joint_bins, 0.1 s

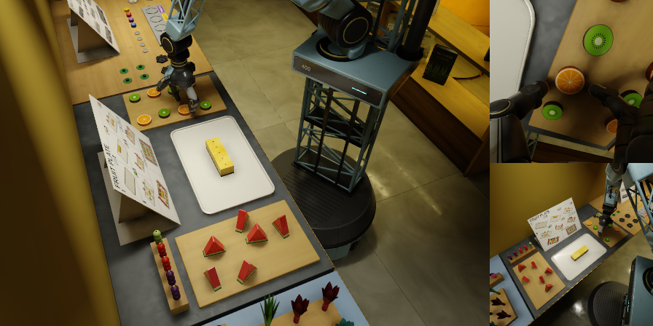R joints 30 46 -27 119 47 26 5, 400 -451 61, 0 -2 -100, -14 -99 2, 64, tips 0 -49 176, 30 121 160, 0 39 177, -30 123 159. Torso joints 575. Base. Camera 1249 510 1129, -52 -41 -75, -62 79 0

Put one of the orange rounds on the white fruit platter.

132 129 133 128 126 125 118 105 128 127 128 128 128 128 128 127 128 128 129 128 128 128 128 128
